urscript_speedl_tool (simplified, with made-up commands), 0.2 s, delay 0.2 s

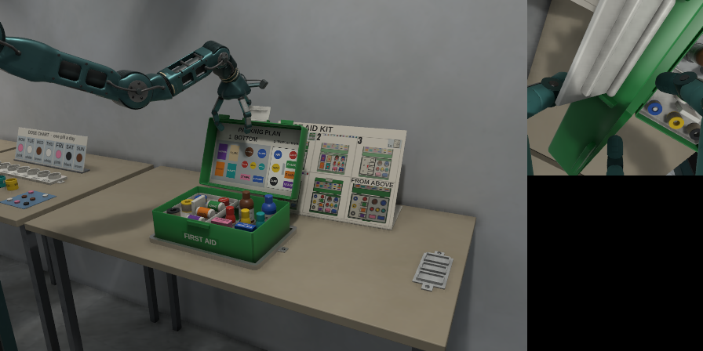R -87 307 1373, 7 99 13, -48 14 -87, 89, tips 0 -53 152, 46 26 152, -45 26 153. Base. Camera 1391, -1 33 94, 100 3 0

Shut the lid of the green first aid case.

speedl(in_tool([0.000, 0.002, 0.003, 0.00, 0.00, 0.00]), a=5)
rq_move(101)
set_thumb([0.000, 0.000, 0.000])
set_index([0.000, 0.000, 0.000])
set_middle([0.000, 0.000, 0.000])
set_base([0.000, 0.000, 0.00])
